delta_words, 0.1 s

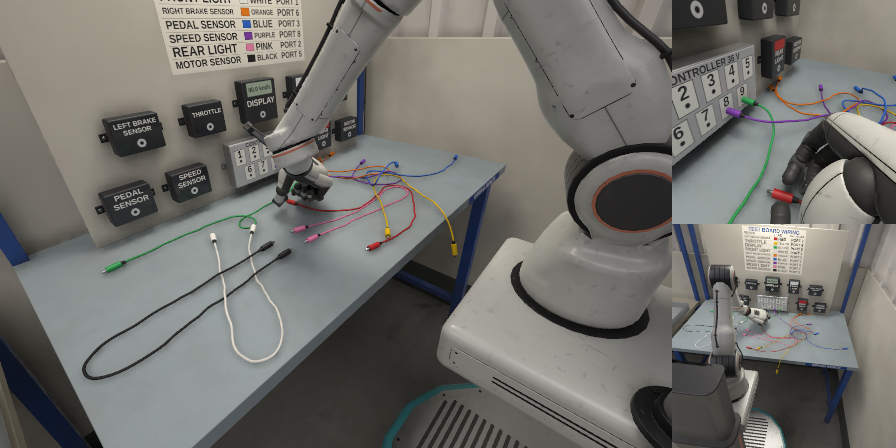R -137 398 799, -42 86 28, 55 -1 83, 11, tips 24 44 154, 25 90 157, 9 62 105, -14 57 94, -31 55 85. Base. Camera 422, -1 52 86, 100 2 0

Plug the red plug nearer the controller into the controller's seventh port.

R down 1 tipaway 0 open 1t500501500i500500500m499500500l500500500 B500500500
